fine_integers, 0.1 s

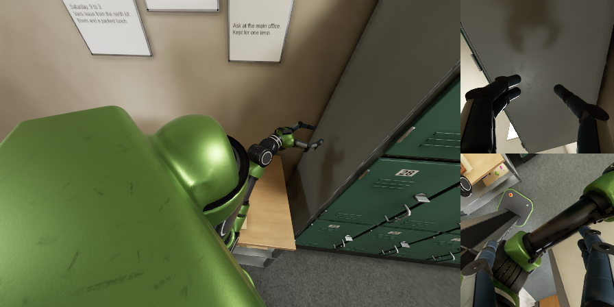R 236 -245 1355, 1 0 -100, 60 -80 1, 126, tips 0 -75 146, 12 74 147, -12 74 147. L 558 367 1174, 92 -39 8, 36 89 27, 52, tips 0 35 146, 12 -34 147, -12 -34 147. Base. Head 66 46. Camera 66 73 1556, 28 64 -72, 91 -41 0
23558,-24501,135490,29772,9857,147,12610,0,-7485,14559,1151,7362,14674,-1151,7362,14674,55820,36716,117374,4998,14069,-1012,5212,0,3532,14563,1152,-3390,14668,-1151,-3391,14696,0,0,0,11517,8007

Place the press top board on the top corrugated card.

23554,-24486,135493,29764,9853,142,12610,0,-7483,14560,1152,7360,14675,-1152,7360,14675,57712,34136,109658,5904,17205,-1404,5220,0,3513,14560,1152,-3407,14668,-1151,-3409,14696,-1,0,0,11514,8007
